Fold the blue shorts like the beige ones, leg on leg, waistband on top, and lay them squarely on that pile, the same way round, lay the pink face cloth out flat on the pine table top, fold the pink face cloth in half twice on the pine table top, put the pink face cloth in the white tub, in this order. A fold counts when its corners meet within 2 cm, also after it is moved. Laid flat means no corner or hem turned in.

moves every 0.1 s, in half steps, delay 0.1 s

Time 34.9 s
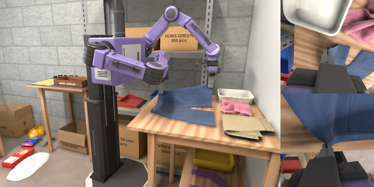C516 R535583548500600500479500402005e516537467 L611573544500600500479500402003e552463568

R490468475498492501500e498484477 L484444460500492500500
R490470475500492500500 L483444458500492500500
R489472474500494500500 L482450457500492500500
R490476475500494500500 L482454457500494500500
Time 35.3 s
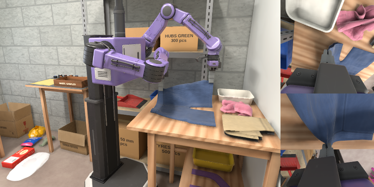C516 R534578544500600500484500401005e516534463 L609564538500600500483500401003e547460567

R491480480500494500500 L485466464500494500500
R494486485 L490474473
R496492491
L497492492
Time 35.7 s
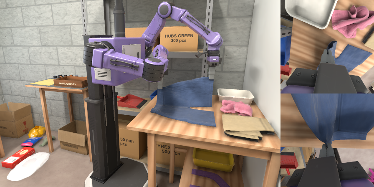C516 R532574541500600500487500401005e515532460 L606558532501600500487500401003e543458565

hold
hold
hold
hold
B500500494
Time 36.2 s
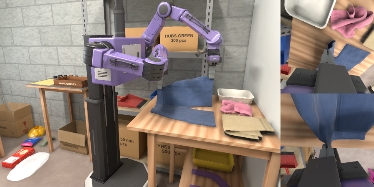C516 R532574540500600500487500401005e515531459 L606557531501600500487500401003e542458564

B500500480
R499500498 L500500497 B500500461
L498500494 B500500445
L497500492501500502500 B500500435
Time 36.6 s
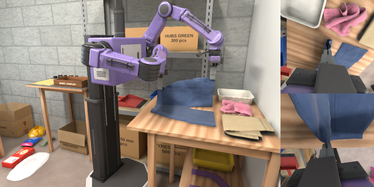C516 R531574536500600500480500402005e511531457 L605557521500600500480500402003e543458560

B500500431
R499498498 B500500433
B500500441
B500500453
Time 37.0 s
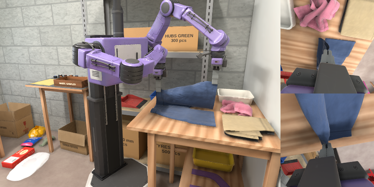C516 R528574522500600500462500408005e493531449 L597557493500600500461500408003e545459544

R501500502 B500500470
L502498503 B500500487
hold
L503500505
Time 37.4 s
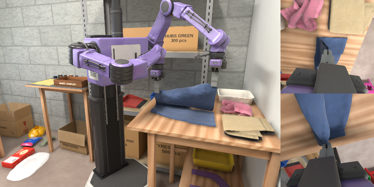C516 R526574517500600500455500411005e483531446 L592557483500600500454500411003e544459536

hold
hold
hold
hold
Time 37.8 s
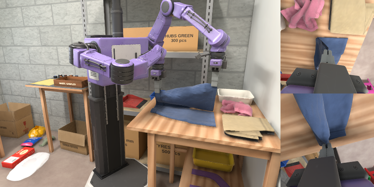C516 R526574517500600500455500411005e483531446 L593557483500600500455500411003e545459536

hold
hold
hold
hold
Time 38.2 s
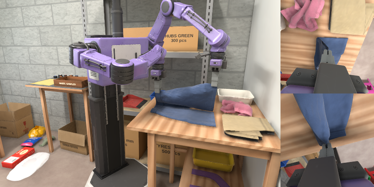C516 R526574518500600500455500411005e483531446 L593557484500600500455500411003e545459536

hold
hold
R499502498502500499500 L498502497502500499500
R497504495503498498500 L495506489503498498500
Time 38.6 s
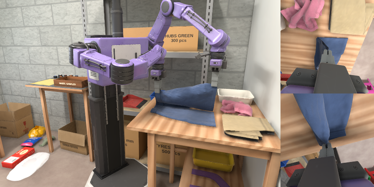C516 R526574517500600500455500411005e483531446 L593557484500600500455500411003e545459536

R494506487509496496500 L491514480509496496500
R490510483513496494500 L488520469513496494500
R489512478517494493500 L486528463517494493500
R488516476519492492500 L484534460517492490500e488540445
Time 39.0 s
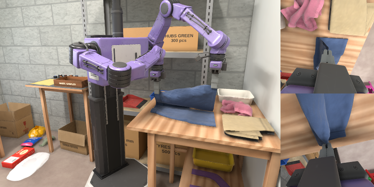C516 R525575516502600504457505410005e481534444 L592559481502600505456505410003e543460533

R488518476520492491500 L484538460520492491500e496546446
R488520476520492491500 L484542460519492489500e505548452
R491522477520492491500 L488544462520492491500e514554454
R491524477521492492500 L488546462520492491500e518558456
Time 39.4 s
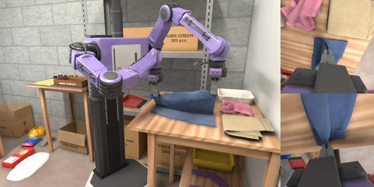C516 R524578512507599515461517409005e472543439 L589565474506599516461517410003e542467524

R491524477521492492500e431566492 L490548465520492491500e520562456
R491524477521492492500 L490552468520492491500e520566459
R492526479519492492500 L492554471520492491500e521572461
R493528480519492492500 L492556474519492492500e522576462
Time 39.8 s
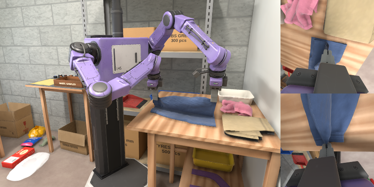C516 R522581509510596527466529411005e461553438 L588573469510596527466529410003e545476518

R495530482519494492500 L493558476519494492500e523580467
R495530482517494493500 L491560477517494493500e521582471
R494530485515496494500 L492560479515496494500e522584475
R495530486514496495500 L493560480513496494500e518584477
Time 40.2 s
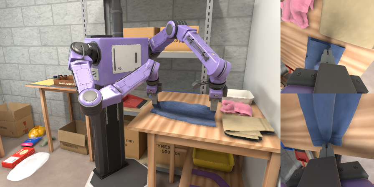C516 R522586506512592537471539413005e452561438 L587581465512592537470539413003e549489512

R495530489512498496500 L496558483511498495500e516582481
R498528490509498496500 L495552486509498496500e512578482
R497524492508498497500 L498542490508498497500e504564488
R499518496 L498532494
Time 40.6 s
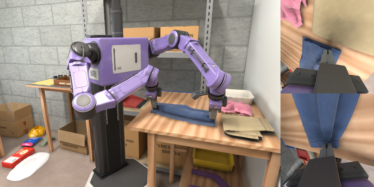C516 R521590504514589543473545415005e445565439 L586590462514589543473545415003e552502509

R499510498
L499510498502500499500
hold
hold
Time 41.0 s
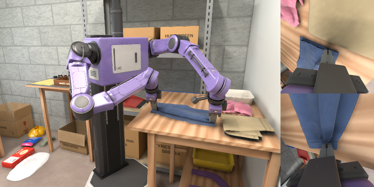C516 R521592503514589544474547416005e442566440 L586593461514589544474546415003e552507508

hold
hold
R499498498496500501509 L500500500497500502510
R499498496491500504514 L499498498491500504515
R499496491480500507500 L498498494480500507500
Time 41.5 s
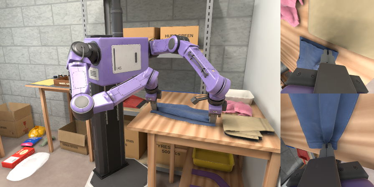C516 R521592503514589544473546415014e442566440 L586594461514589544473546416013e552508508

R498496490473500510509 L498498490470500509509
R496498488464500511500e555464488 L496498488464500511500
R496498488462500512504 L495498486462500512503
R498500490468500510500 L496498488466500511500
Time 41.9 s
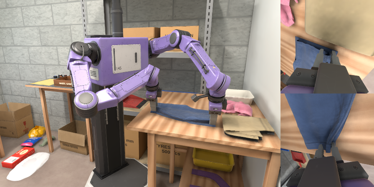C516 R520592502510594533472534410028e448562438 L585593460510594533472534410027e554500510

R497498492474500508500 L496498491474500508500
R498500494 L498498494
L498498497492500503500
R499500498
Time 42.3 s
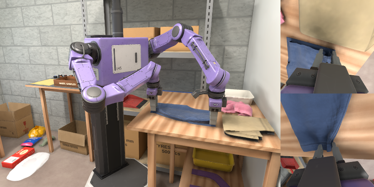C516 R520591500506598518471519406032e455557437 L585593459506598518470519406030e557493514

hold
hold
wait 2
R498500494498500501500 L498502494498500501500
R495500486496500501500 L495502486497500502500
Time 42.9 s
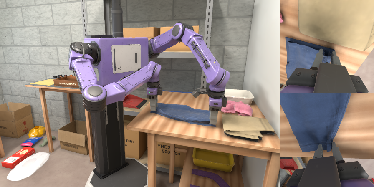C516 R520592500505598517470517406032e456556437 L585593458505599516470517406030e557492515

R492500474492500503500 L492502474494500502500
R487500465490500502500e488488486 L489500466490500502500
R486500459488500504500e490486485 L486500459488500504500
R484498457486500505500e492482486 L484500457486500505500
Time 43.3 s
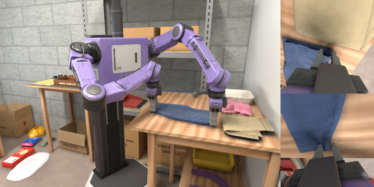C516 R519592497504599513470514406032e455555435 L584593455504599514470514406030e557494514

R487496460486500505500 L486498459486500505500
R489490464486500505503 L489494464486500505504
R489480471488500504500 L491482470488500504500
R493466476491500504500 L492468474490500502500
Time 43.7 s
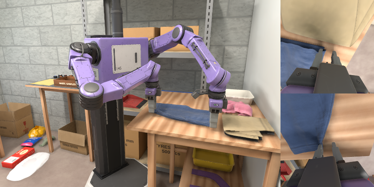C516 R517591491502600506470507405035e454552433 L582593449502600507470507405034e557496514

R495454482492500503500e512456482 L492452479491500501500
R495448486494500502503e514456485 L493446483494500502500
R496452491e515458490 L496450488494500502500
R497460495497500502500e510468490 L498460494497500502503
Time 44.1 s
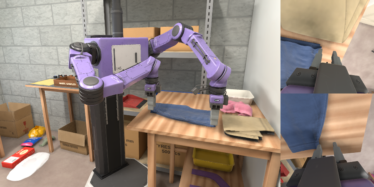C516 R516585487501600502470502405038e455545430 L581587445501600502470502405034e557493515

Re508478494 L500476497
R500488500498500501500
hold
R500498500 L500498500
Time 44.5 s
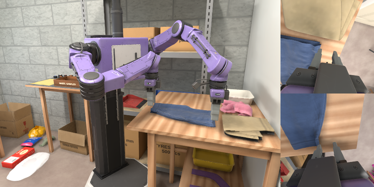C516 R516580487500600500470500405038e457541429 L580582444500600500470500405037e557490516

hold
hold
R500500500
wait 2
L502498503500504500500
L507496510500508500500
L514492517500516500500
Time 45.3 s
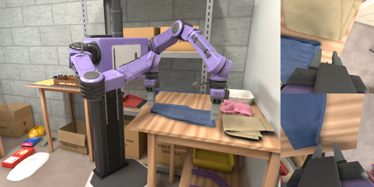C516 R516580487500600500470500405038e457541429 L580582444500600500470500405037e557490516

L523490525500524500500
L529486534500532500500
L536484541500540500503
L540484546500544500500
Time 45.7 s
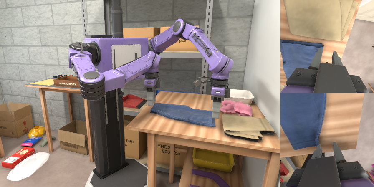C516 R516580487500600500470500405038e457541429 L584581448500600500457500410037e560487520

L542482549500548500500
L543484550500550500500
L542486553500550500500
L541488552500550500500e540486550
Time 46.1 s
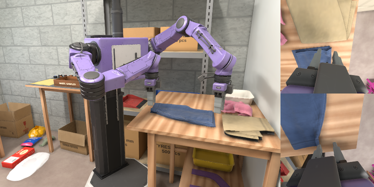C516 R516580487500600500470500405038e457541429 L590578455500600500438500421040e564484525

L541490552500550500503e540490550
L541492552500550500500e539494551
L541494552500550500500e536496548
L539498551500550500500e535498549
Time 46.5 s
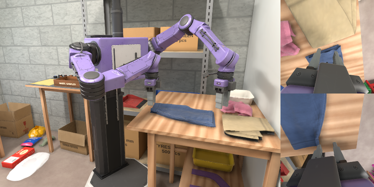C516 R516580487500600500470500405038e457541429 L596577463500600500420500441043e570482533

L539498551500550500500
L539500551502550499500
L540500553502550499503
L539502551502550499500
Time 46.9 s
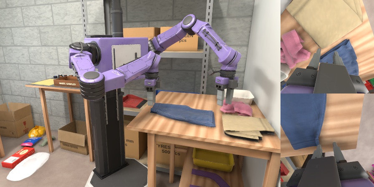C516 R516580487500600500470500405038e457541429 L602576471500600499407499464043e575482540

L539502551500550500500
L537504552500550500500
L537506552500548500505
L536508551500548500500
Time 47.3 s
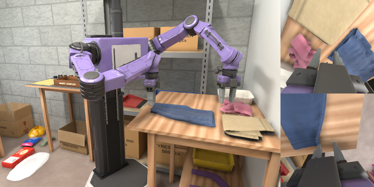C516 R516580487500600500470500405038e457541429 L608577479500600500400500491043e580482548

L533508547500546500500
L530508542500542500500
L527508538500536500500e519516538
L518506529500528500500e515514531
